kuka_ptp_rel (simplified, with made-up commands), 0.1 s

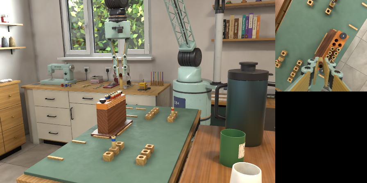R joints -18 30 94 -1 59 -39, 759 231 309, -4 -3 -100, 84 -54 -1, 14. Torso joints 175. Base. Camera 1356 1271 453, -54 -81 -20, -83 56 -3

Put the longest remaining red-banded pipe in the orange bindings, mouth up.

PTP_REL {A1 -0.02, A2 1.60, A3 -3.06, A4 0.02, A5 1.44, A6 -0.03}
GRIP(7.6)
